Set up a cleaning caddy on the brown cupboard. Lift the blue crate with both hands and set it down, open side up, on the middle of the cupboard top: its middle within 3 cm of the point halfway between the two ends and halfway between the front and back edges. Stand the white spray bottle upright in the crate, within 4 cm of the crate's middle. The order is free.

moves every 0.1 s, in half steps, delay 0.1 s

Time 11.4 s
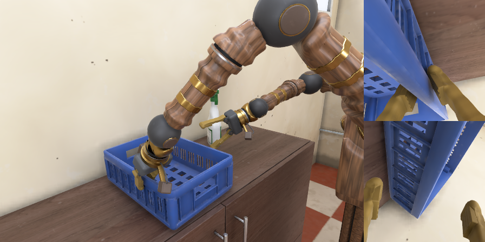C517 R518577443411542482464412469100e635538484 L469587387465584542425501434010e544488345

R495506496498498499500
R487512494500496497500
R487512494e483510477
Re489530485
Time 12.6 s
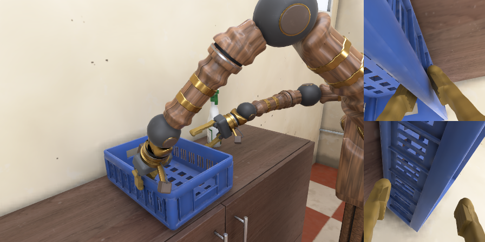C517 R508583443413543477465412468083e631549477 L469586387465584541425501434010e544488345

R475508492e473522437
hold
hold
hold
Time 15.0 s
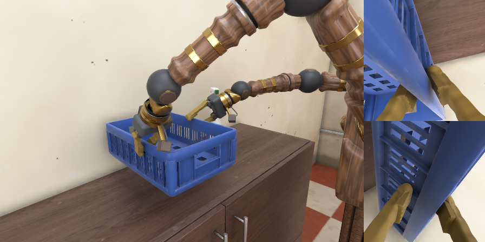C517 R505563445414545478464414465032e628534473 L471564391466584542423501436009e556476352

R515486507495504506500 L509500505499502502500
R522490517495506506500 L513504516499504502500
R532502527495508506500 L519518530499506502500
R538518533 L523532538
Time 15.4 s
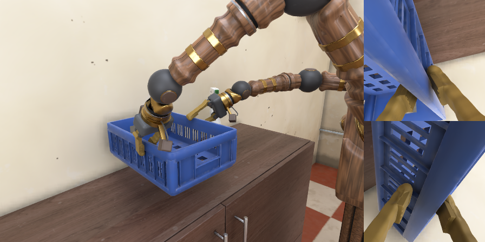C517 R506564447413545479463414465032e629533474 L472564393466584542423501436009e556476352

R536540531493508505500 L522556535499506502500
R532558525 L520574528500506500500
R527568518 L516582519
R522570511 L512582513
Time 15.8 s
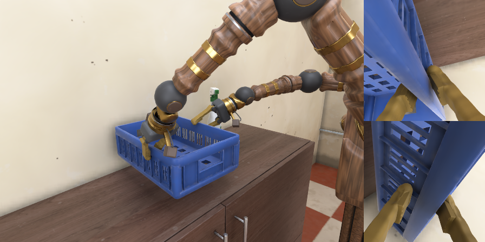C517 R510573452413546481462414466032e633537481 L474574399467584543421501438009e552479353

R519560506 L510572506
R517550502 L509560502
R513534498 L507544498
R512520495 L507532495
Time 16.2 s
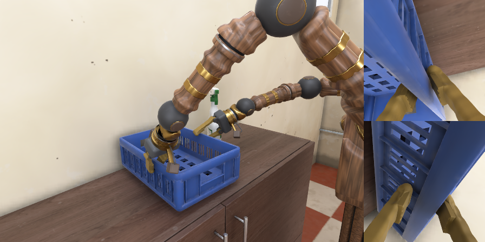C517 R511582454413546481462414466032e633542482 L475583401467584543421501439009e547484352

R510508495 L505518494500502503500
hold
R510500495
L504506495499502502500
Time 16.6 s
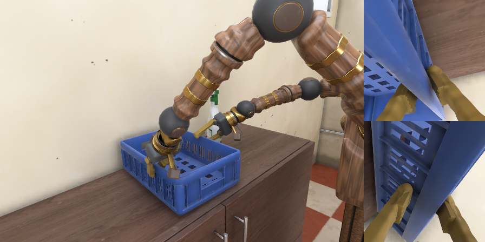C517 R512584454413546481462414465032e633543481 L475586401467584544421501439009e545486350

L504504495
hold
hold
R507502495491504508528 L502504494499502502531
hold
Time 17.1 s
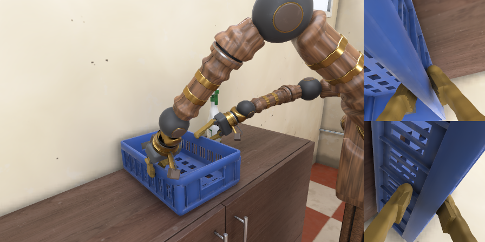C517 R512584454413546481462414465032e633543481 L475586401467584544421501439009e545486350

R507504495493504508500
L503498497
hold
hold
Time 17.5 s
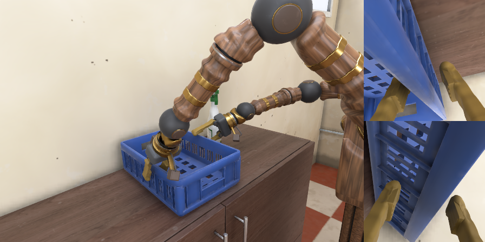C517 R511584454412543481464412469060e634546482 L475587401467584544420500440040e545487350

R521498491500500500539 L505490494500500500540e491506537
R532492493 L510478485500500500540e500496534
R552482498501500498500 L520456483500500500540
R575470504502500494500 L533434483502502501540
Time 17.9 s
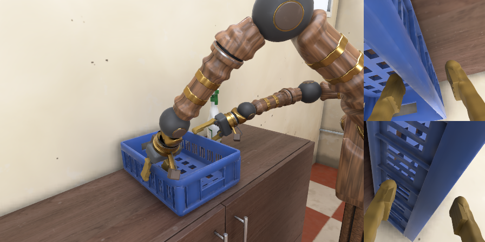C517 R512583455411542481464412469079e634547483 L476585400468584544420500440063e546486350

R590456506508500488500 L546418502502506501527
R594446505513498479500 L556414530502510501500
R591442502518498470500e529402530 L562416559502514501500
R587442501521496463500 L567420582503518503500
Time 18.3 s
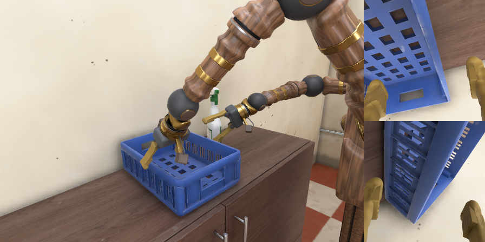C517 R524576457414548483459415466099e642542492 L483573402468583546418500443100e554478350

R584442501524496460500 L568422596504520501500
R581440498524494460500 L571424601504520501500
R571448498523496464500 L570424603504520501500
R556458496516496472500 L571424604504520501500e538482581
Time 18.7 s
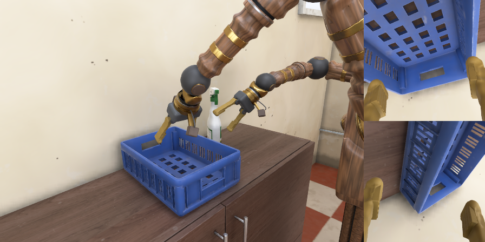C517 R537567457426566489444430456099e647524494 L493561417472582550413500451100e563470356

R538472496511498481500 L570426606504522501500e537488580
R522484496 L572430607506522502500e533492578
L575440609506522502500
R505496497 L576450614506522502500
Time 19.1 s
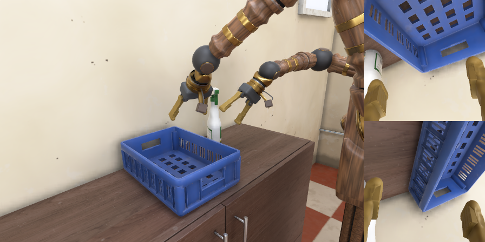C517 R542563457433574492438439451099e648515493 L504550434478581555408500461100e572466363

R504498498501500498500 L578458615504524501500
R504498498 L578466618506524500500
L580470619507524501500
L581470617507524501500
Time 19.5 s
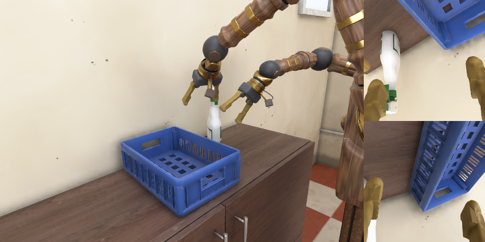C517 R543563458434574492438439451099e648515493 L516544452484579559404501473100e578464371

L579472616506524502500e504526588
L578472612506522502500e504530590
L568476599504520501500e500532585
L555480577504516501500e494530571
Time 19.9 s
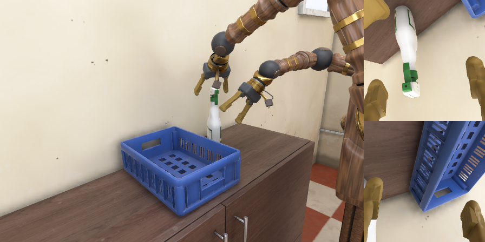C517 R543563457434574493438439451099e648515493 L528540471491578562401500485100e582465380

L536486550
L520492525503506500500
hold
hold
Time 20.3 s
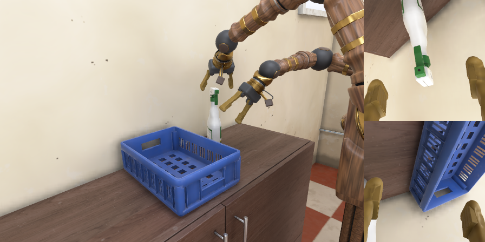C517 R543563457434574493438439451099e648515493 L534538479494577564400500491100e584467386

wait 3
L501500496
hold
hold
L503500497
hold
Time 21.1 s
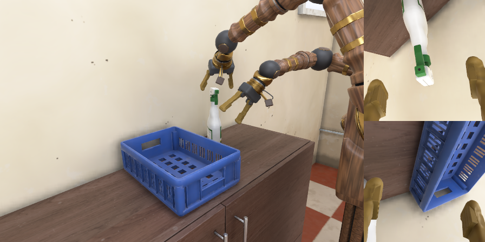C517 R543563457434574493438439451099e648515493 L533538479495577564400500492100e583467385

hold
L503502508
L504508522
L505518546
L505528568
L506534582
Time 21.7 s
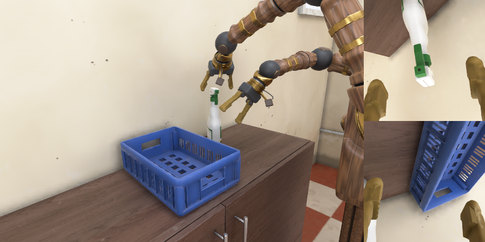C517 R543563457434574493438439451099e648515493 L534539483495577564400500491100e583468388

L506536587502500501470
L506536579
L503532564
L502526544
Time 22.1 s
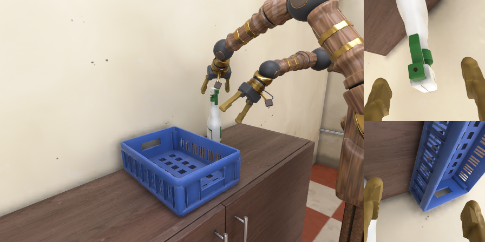C517 R543563457434574493438439451099e648515493 L534546497495577564400500492072e581477402

L501518527
L501510514
L502504504
hold
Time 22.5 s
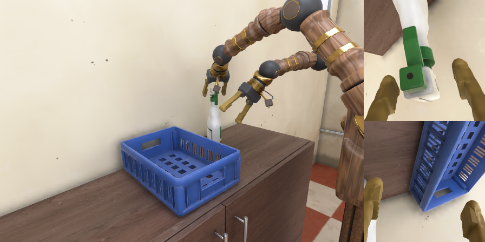C517 R543563457434574493438439450099e648515493 L534549502494577564400500492070e580479405

L501498496500498500460
L501498496500498500460
L501498496500498500460
L504498495500500500460
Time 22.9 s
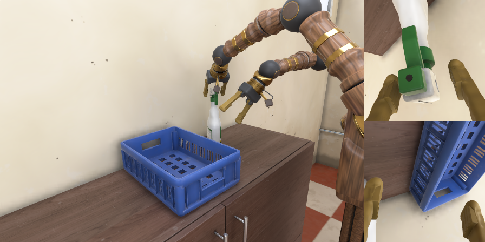C517 R543563457434574493438439451099e648515493 L534549503494577564400500491053e580480405

L504498495500500500467
hold
hold
L502490494
L501478493
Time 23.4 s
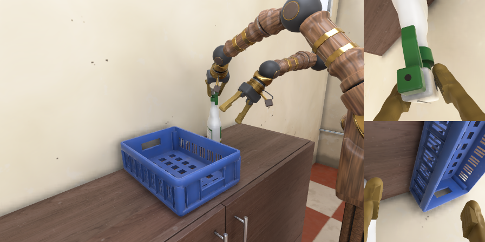C517 R543563457434574493438439451099e648515493 L534549503494577564400499491023e581480405

L495456485
L488432474
L482416460
L477410451e485500490
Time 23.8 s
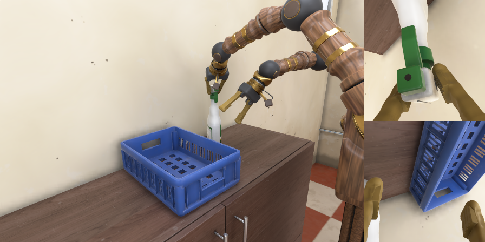C517 R542563458434574492438439451099e648515493 L533545502495577563400500491023e581479404

L477422453e483504496
L485440463
L493462475
L499478486503500500500
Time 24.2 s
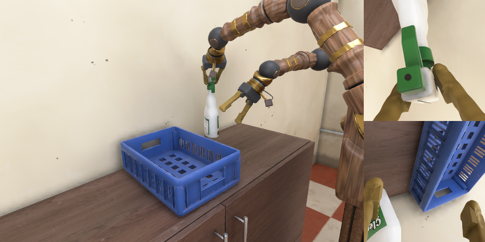C517 R542563457434574492438439451099e648515493 L529533495494577563400500491023e582474399

hold
hold
R504498495
hold
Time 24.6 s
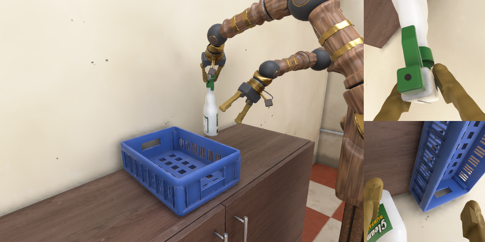C517 R542563458434574492438439451099e648515493 L529531494494577564400500491023e582474398

hold
hold
L505494494
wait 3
L499482486
L491468474
L477442453
L468420436502500501500
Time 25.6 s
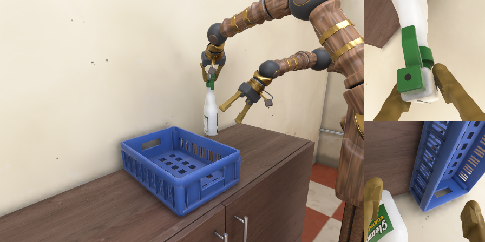C517 R542563458434574492438439451099e648515492 L528530493495577564400500491023e582473397

L457406421
L452402411
L446416400
L440434392
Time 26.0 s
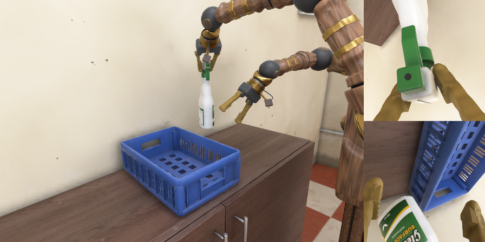C517 R542563457434574492438439451099e648515493 L522518483495577564400500491023e580470390

L435458383e445508463
L432476377e442512460
L430488373e440516459
L430496373503500500500e435520459
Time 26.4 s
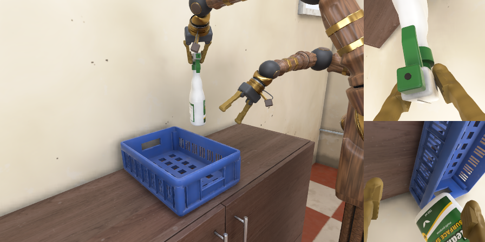C517 R542563457434574492438439451099e648515493 L511510466494577564400500491023e576467379

L433510379
L439532387
L447560402
L456584417
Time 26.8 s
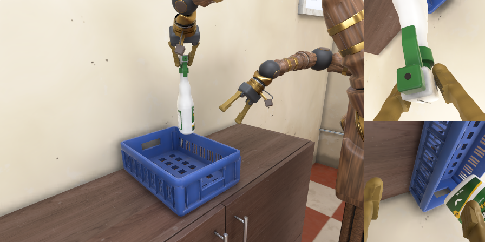C517 R542563457434574492438439451099e648515493 L500512448494576565400500491023e570467368

L464602432
L473608445
L484606460
L494600474
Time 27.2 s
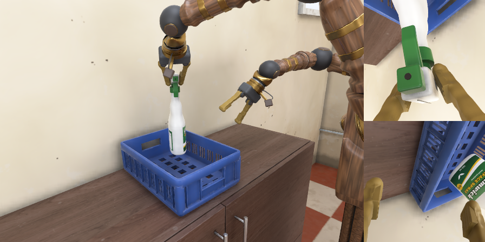C517 R542563457434574492438439451099e648515493 L492527436494576565400500491023e563470360

L500582484e451538526
L502564491
L505540494
L504524495
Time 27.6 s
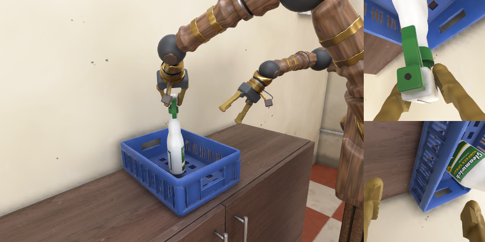C517 R542563457434575492438440451099e648515493 L491542434494576565400500491023e558474357

hold
L504500495
hold
hold
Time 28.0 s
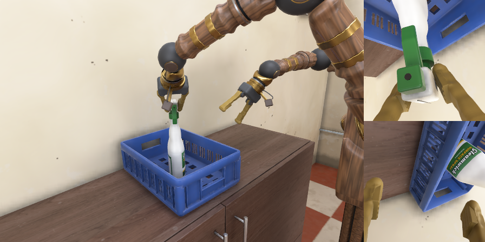C517 R542563457434574493438439451099e648515492 L491546434494576565400500491023e557475358

L504500495500500500537
hold
hold
hold
hold
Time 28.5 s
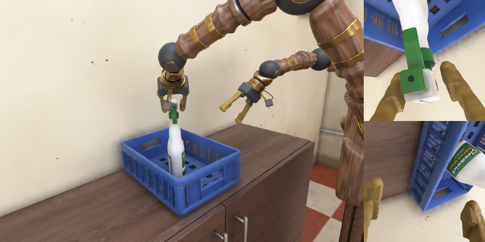C517 R543563457434574493438439451099e648515492 L491546434494576565400500491059e557475357

hold
L504496495500500500540
L503486487
L507470474
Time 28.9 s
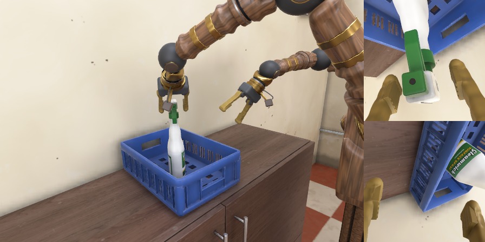C517 R543563457434574493438439451099e648515493 L491546434495576565400500491070e557475357

L511446451
L516424429
L522410413
L526406409
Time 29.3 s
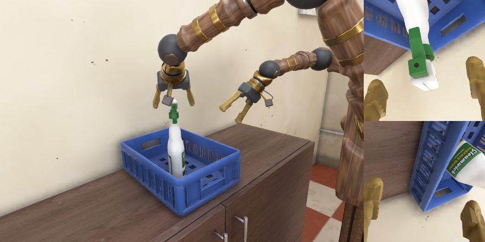C517 R542563457434574492438439451099e648515492 L492540428495576565400500491100e560472353

L526420422e526484488
L520438440
L513464464
hold
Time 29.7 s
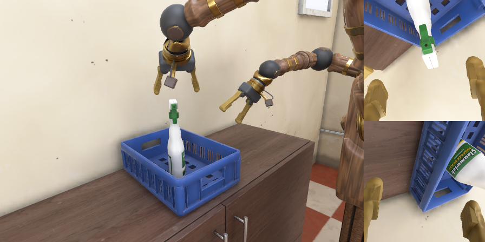C517 R543563457434574492438439450099e648515493 L495527416494576565400500491100e568468345

hold
L505478494
hold
hold
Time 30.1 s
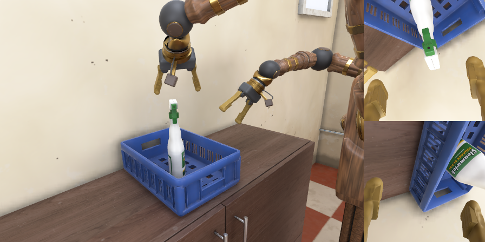C517 R543563457434574493438439451099e648515493 L496527414496577564400502491100e569467346

hold
hold
hold
hold
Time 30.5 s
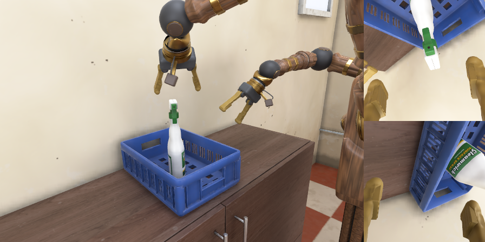C517 R543563457434574493438439451099e648515493 L496527414496577564400502491100e569467346

hold
hold
hold
hold
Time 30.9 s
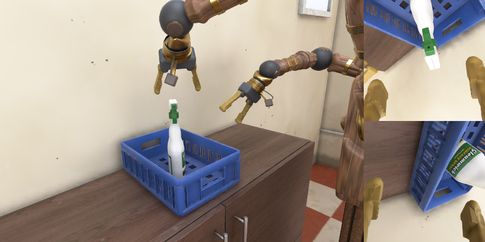C517 R543563457434574493438439451099e648515493 L496527414496577564400502491100e569467346

done
